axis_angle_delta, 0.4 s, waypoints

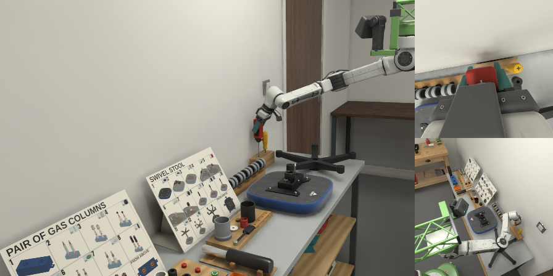R 1051 121 232, 50 -1 -87, -1 -100 0, 46. Base. Camera 156 1951 729, 54 -80 -25, -84 -54 -6

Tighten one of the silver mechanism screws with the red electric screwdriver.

position: 0.0 0.0 2.1; rotation: -0.20 0.35 -0.92 0.1; gripper: 3.7
base: 0.0 0.0 0.0
